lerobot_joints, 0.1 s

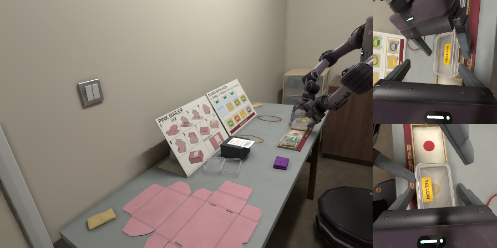R joints 44 47 -82 111 -37 -29 52, 395 -30 38, 24 46 -85, 95 -30 11, 102. L joints 62 49 -119 119 13 -33 -5, 396 11 77, 52 -57 -63, -67 19 -72, 110. Torso joints 797. Base. Camera 504 1421 605, 38 -85 -36, -92 -37 -11
{"right_j1.pos": 44.0, "right_j2.pos": 46.7, "right_j3.pos": -82.4, "right_j4.pos": 111.1, "right_j5.pos": -37.4, "right_j6.pos": -29.1, "right_j7.pos": 51.7, "right_grip.pos": 93, "left_j1.pos": 62.0, "left_j2.pos": 48.7, "left_j3.pos": -119.4, "left_j4.pos": 119.4, "left_j5.pos": 13.3, "left_j6.pos": -33.0, "left_j7.pos": -5.0, "left_grip.pos": 100, "t1.pos": 796.9, "forward.pos": 0.0, "left.pos": 0.0, "turn_left.pos": 0.0}

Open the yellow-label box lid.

{"right_j1.pos": 44.3, "right_j2.pos": 47.3, "right_j3.pos": -82.2, "right_j4.pos": 112.2, "right_j5.pos": -38.2, "right_j6.pos": -29.3, "right_j7.pos": 52.3, "right_grip.pos": 93, "left_j1.pos": 62.0, "left_j2.pos": 48.8, "left_j3.pos": -119.4, "left_j4.pos": 119.5, "left_j5.pos": 13.3, "left_j6.pos": -33.1, "left_j7.pos": -5.0, "left_grip.pos": 100, "t1.pos": 797.0, "forward.pos": 0.0, "left.pos": 0.2, "turn_left.pos": 0.0}
